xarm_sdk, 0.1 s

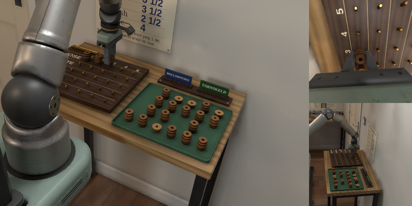R 576 146 918, -1 0 -100, -100 -4 1, 28. Base. Camera -352 -443 1526, 75 31 -59, 44 -89 9
arm.set_servo_cartesian([576.0, 146.5, 917.6, 179.6, 0.0, -87.6])
arm.set_gripper_position(215)
base.move(0.0, 0.0, 0.0)

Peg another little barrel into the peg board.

arm.set_servo_cartesian([576.1, 146.4, 907.1, 179.6, 0.0, -87.6])
arm.set_gripper_position(138)
base.move(0.0, 0.3, 0.0)
